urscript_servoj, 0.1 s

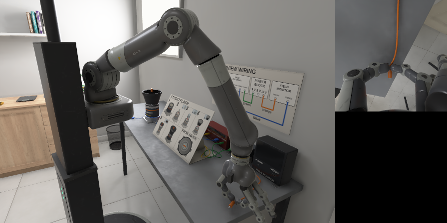R joints 68 58 7 94 -22 31 27, 318 -518 28, 0 -4 -100, 6 -100 4, 0, tips 0 -15 158, 30 119 161, 0 8 160, -30 118 163. Torso joints 874. Base. Camera -235 -783 579, 61 72 -33, 77 -64 1
servoj([1.1907, 1.0128, 0.1162, 1.6425, -0.3889, 0.5409, 0.4638])
rq_move(254)
set_thumb([0.000, -0.015, 0.158])
set_index([0.030, 0.119, 0.161])
set_middle([0.000, 0.008, 0.160])
set_ring([-0.030, 0.118, 0.163])
set_torso([0.874])
set_base([0.000, 0.000, 0.0000])

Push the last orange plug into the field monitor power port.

servoj([1.1915, 0.9937, 0.1183, 1.6516, -0.3881, 0.5558, 0.4572])
rq_move(255)
set_thumb([0.000, -0.013, 0.156])
set_index([0.030, 0.116, 0.163])
set_middle([0.000, 0.003, 0.157])
set_ring([-0.030, 0.121, 0.161])
set_base([0.000, 0.000, 0.0001])
